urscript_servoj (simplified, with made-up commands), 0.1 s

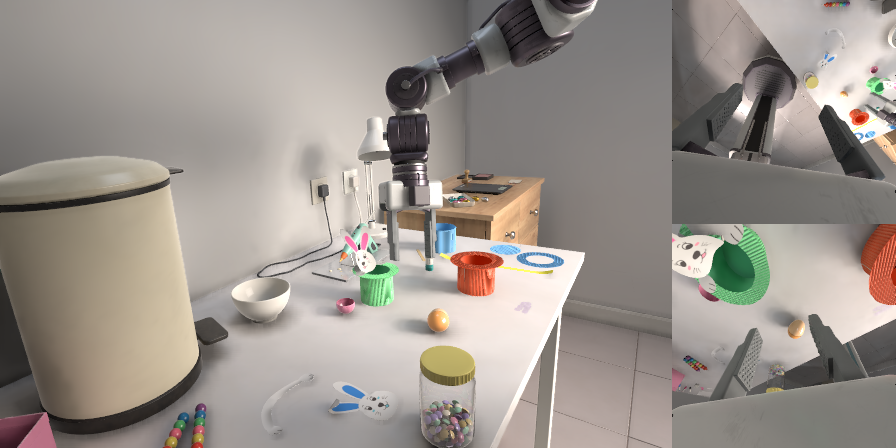R joints -8 75 -11 83 -70 2 152, 296 -524 105, 2 25 -97, -94 -32 -10, 62. L joints 152 -5 -123 110 -30 46 -148, 373 -58 500, 0 0 -100, 0 -100 0, 104. Torso joints 738. Camera 396 190 373, 5 -96 -26, -100 -4 -7
right: servoj([-0.1450, 1.3086, -0.1931, 1.4496, -1.2194, 0.0357, 2.6515])
right: rq_move(104)
left: servoj([2.6598, -0.0836, -2.1446, 1.9222, -0.5269, 0.8045, -2.5832])
left: rq_move(0)
set_torso([0.738])

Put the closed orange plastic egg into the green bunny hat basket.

right: servoj([-0.1271, 1.2718, -0.1968, 1.3281, -1.2533, 0.1372, 2.6624])
